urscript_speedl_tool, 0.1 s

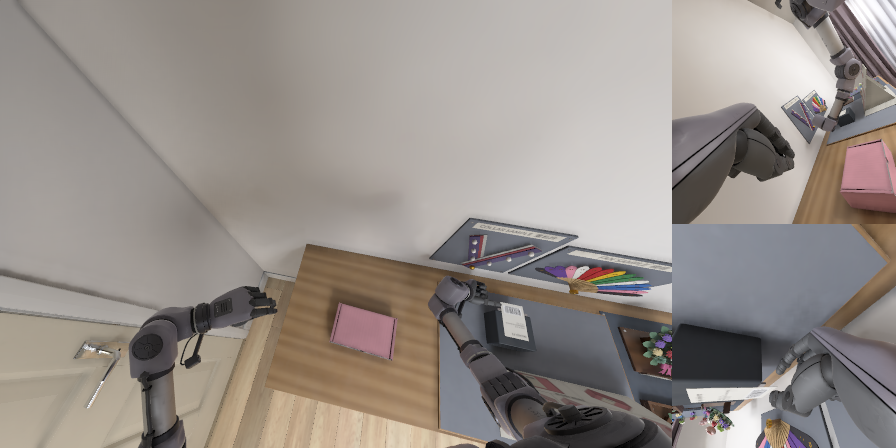R 576 854 153, 96 1 -29, 13 87 47, 13, tips 16 27 125, 22 66 126, 5 43 74, -11 40 66, -27 38 59. L -170 618 91, 58 79 19, -75 62 -25, 0, tips 15 -41 124, 21 -51 126, 5 -49 125, -12 -42 60, -27 -38 55. Base. Camera 1722, 0 87 49, 100 0 0

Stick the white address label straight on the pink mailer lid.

speedl(in_tool([-0.008, 0.003, 0.129, 0.00, 0.00, 0.00]), a=5) # right
rq_move(226) # right
set_thumb([0.001, 0.016, 0.005]) # right
set_index([-0.001, -0.014, 0.000]) # right
set_middle([0.000, 0.000, 0.000]) # right
set_ring([0.000, 0.000, 0.000]) # right
set_little([0.000, 0.000, 0.000]) # right
speedl(in_tool([0.000, 0.000, 0.000, 0.00, 0.00, 0.00]), a=5) # left
rq_move(255) # left
set_thumb([0.000, 0.000, 0.000]) # left
set_index([0.000, 0.000, 0.000]) # left
set_middle([0.000, 0.000, 0.000]) # left
set_ring([0.000, 0.000, 0.000]) # left
set_little([0.000, 0.000, 0.000]) # left
set_base([0.000, 0.000, 0.00])
